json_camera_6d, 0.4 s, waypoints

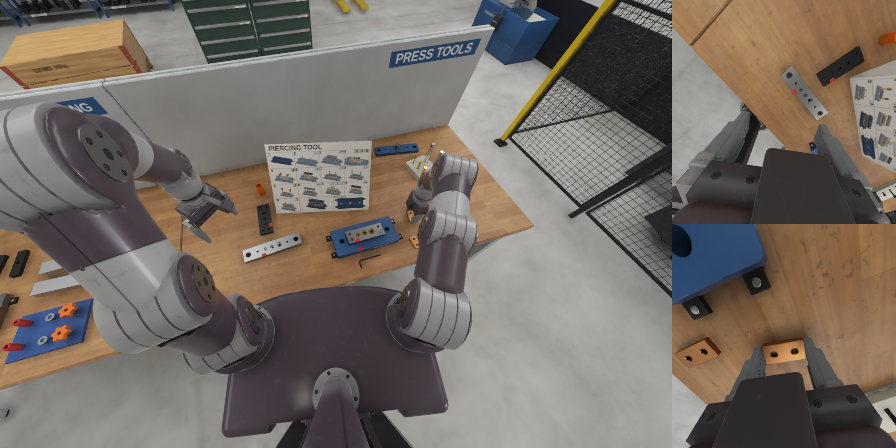R 337 -39 995, 1 50 87, -11 -86 50, 56. L -331 0 637, -1 50 87, 50 -75 43, 94. Base. Camera 863, 0 -50 -86
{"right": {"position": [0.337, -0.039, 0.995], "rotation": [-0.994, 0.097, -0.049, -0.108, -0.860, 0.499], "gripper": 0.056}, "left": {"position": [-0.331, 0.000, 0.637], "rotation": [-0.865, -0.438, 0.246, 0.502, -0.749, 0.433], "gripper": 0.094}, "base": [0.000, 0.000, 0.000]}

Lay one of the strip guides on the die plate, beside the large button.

{"right": {"position": [0.273, -0.045, 0.915], "rotation": [-0.980, 0.171, -0.099, -0.197, -0.847, 0.494], "gripper": 0.045}, "left": {"position": [-0.332, 0.000, 0.636], "rotation": [-0.865, -0.438, 0.246, 0.502, -0.749, 0.432], "gripper": 0.094}, "base": [0.000, 0.000, 0.000]}
